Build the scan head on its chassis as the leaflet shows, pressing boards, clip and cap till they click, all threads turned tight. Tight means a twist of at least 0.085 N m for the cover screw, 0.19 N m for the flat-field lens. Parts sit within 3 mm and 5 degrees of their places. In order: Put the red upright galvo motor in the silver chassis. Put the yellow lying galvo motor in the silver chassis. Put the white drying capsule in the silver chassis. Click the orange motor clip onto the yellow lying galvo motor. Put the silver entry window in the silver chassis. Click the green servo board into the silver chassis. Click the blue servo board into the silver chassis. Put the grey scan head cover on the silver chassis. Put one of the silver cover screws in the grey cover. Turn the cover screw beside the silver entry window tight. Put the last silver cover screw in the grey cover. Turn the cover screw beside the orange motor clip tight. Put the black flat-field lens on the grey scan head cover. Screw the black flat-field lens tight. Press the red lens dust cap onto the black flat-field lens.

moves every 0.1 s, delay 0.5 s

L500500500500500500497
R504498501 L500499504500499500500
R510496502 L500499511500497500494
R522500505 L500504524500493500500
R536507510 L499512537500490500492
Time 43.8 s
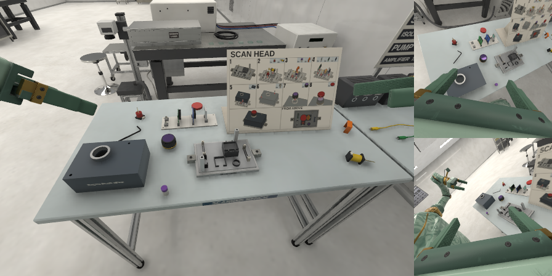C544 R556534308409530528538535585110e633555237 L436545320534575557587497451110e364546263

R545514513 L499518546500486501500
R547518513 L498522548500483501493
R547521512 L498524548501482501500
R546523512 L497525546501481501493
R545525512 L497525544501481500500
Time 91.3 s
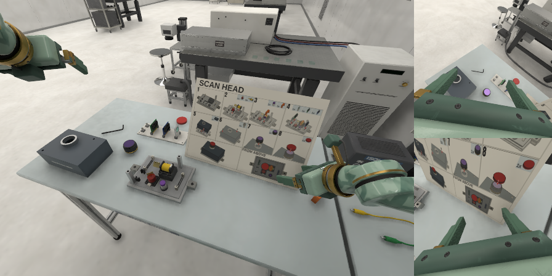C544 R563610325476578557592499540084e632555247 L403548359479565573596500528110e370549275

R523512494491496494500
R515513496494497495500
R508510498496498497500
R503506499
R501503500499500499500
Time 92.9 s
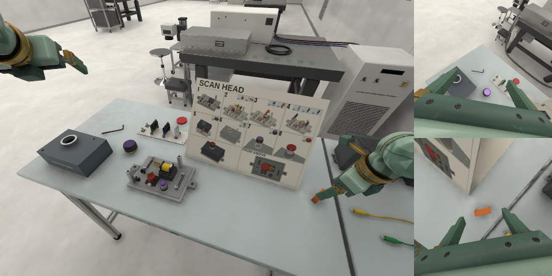C544 R587620319486597522584500555070e632554247 L403548359479565573596500528110e370549275

R500504500
R500502500
hold
hold
hold
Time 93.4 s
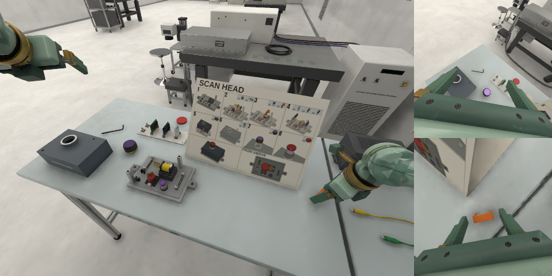C544 R586629320486597521584500555070e631557249 L403548359479565573596500528110e370549275

hold
R500499499500499500460
R500499499500499500460
R500500500500500500460
R500500500500500500460
R500500500500500500490
R500500500500500500490
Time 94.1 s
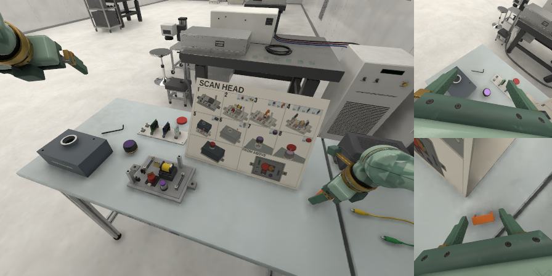C544 R586630320486597522584500555070e631557249 L403548359479565573596500528110e370549275

R500495500500500500490
R500487500
R494477501500498500500
R483467502500496500500
R470464505500495500500
R459469507500494501500e491495526
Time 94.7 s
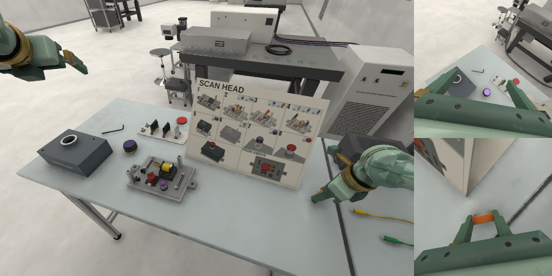C544 R586629320486597521583500556044e631557249 L403548359479565573596500528110e370549275

R452475508500493501500
R448481509500492500500
R447485509500491500500
R446488509500491500500
R446491508500492500500
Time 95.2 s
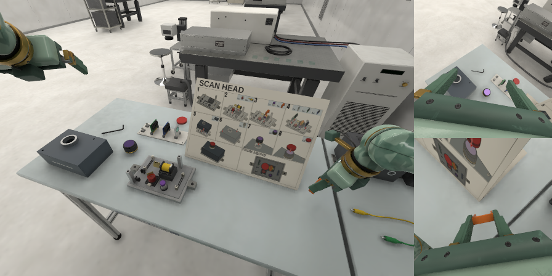C544 R574614322484597521579500561044e629554255 L403548359478565573596500528110e370549275

R446493508500491500500
R445494509500491501500
R445495509500491501500
R446496508500491501500
R446497508501491501500
